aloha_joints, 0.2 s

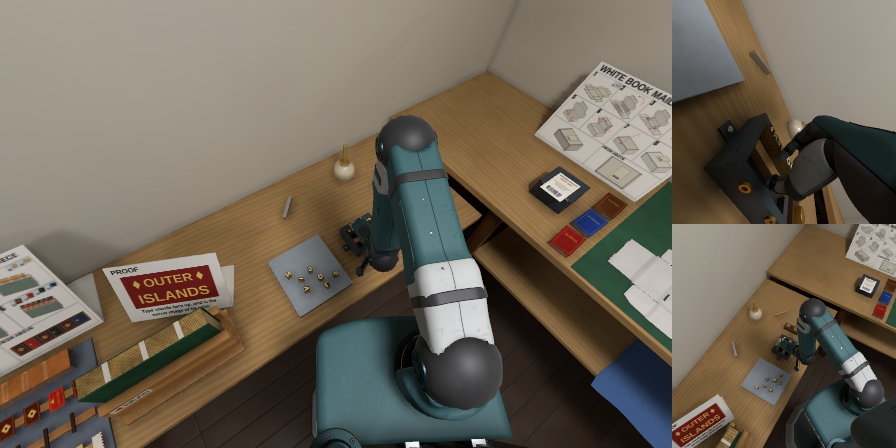R joints -7 67 126 -68 -31, 515 52 53, 41 -26 -88, 83 51 23, 14, tips 15 27 124, 15 68 126, 6 44 71. Torso joints 785. Base. Head -2 58. Camera 9 171 923, 53 -2 -85, -3 -100 0
[-0.122, 1.161, 2.200, -1.194, -0.537, 0.14, 0.015, 0.027, 0.124, 0.015, 0.068, 0.126, 0.006, 0.044, 0.071, 0.785, 0.000, 0.000, 0.000, -0.034, 1.011]

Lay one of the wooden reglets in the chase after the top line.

[-0.120, 1.327, 2.172, -1.596, -0.493, 0.13, 0.015, 0.028, 0.124, 0.015, 0.066, 0.125, 0.006, 0.044, 0.073, 0.785, 0.000, 0.000, 0.000, -0.033, 1.011]
